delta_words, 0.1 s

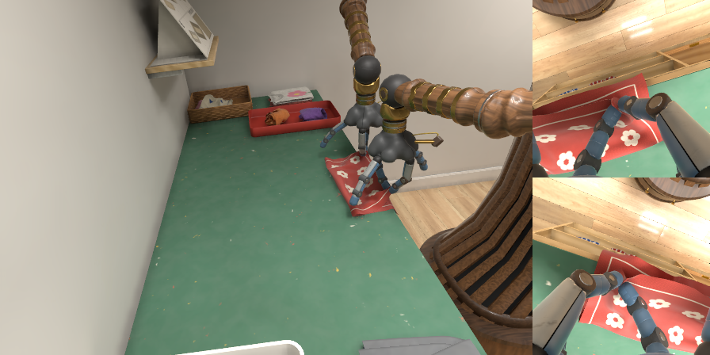R 275 597 1084, 2 100 4, -35 4 -94, 0, tips 0 -11 179, 141 0 160, 0 8 176, -140 0 160. L 298 596 852, 2 100 -4, 52 -4 -85, 0, tips 0 7 177, 139 0 161, 1 -12 179, -140 0 160. Base. Camera 644, -5 52 85, 99 10 0

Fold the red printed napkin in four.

R right 3 down 1 away 1 tipaway 0 open 1t500505497i500500500m500491495r501500500 L right 3 down 1 tipright 1 open 1t500495497i501500499m499509495r501500500 B500500500
